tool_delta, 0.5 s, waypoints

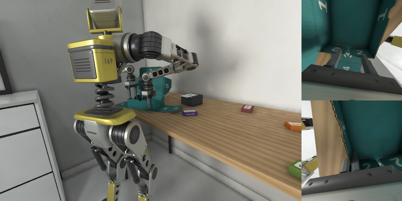R -24 292 959, 1 100 2, 49 -2 87, 3. L -158 242 1112, 0 100 0, -56 0 -83, 61. Base. Camera 326, -2 25 97, 100 6 0

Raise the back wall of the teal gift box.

R501501501499500500525 L499501512499500500501 B500500500
